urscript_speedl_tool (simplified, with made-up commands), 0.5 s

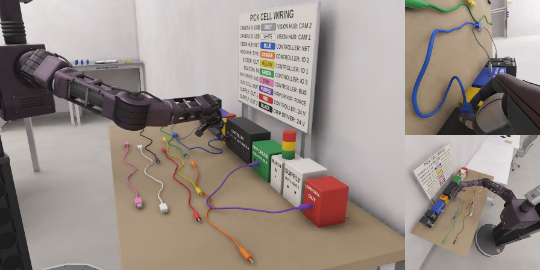R 67 372 1148, 60 76 25, -41 2 91, 3, tips 17 29 104, 13 52 106, 5 38 53, -9 36 47, -18 35 43. Base. Camera 417, -1 30 95, 100 2 0

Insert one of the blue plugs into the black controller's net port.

speedl(in_tool([-0.001, 0.000, 0.001, 0.02, 0.00, 0.03]), a=5)
rq_move(255)
set_thumb([0.000, -0.002, 0.001])
set_index([0.000, 0.000, 0.000])
set_middle([0.000, 0.000, 0.000])
set_ring([0.000, 0.000, 0.000])
set_little([0.000, 0.000, 0.000])
set_base([0.000, 0.000, 0.000])
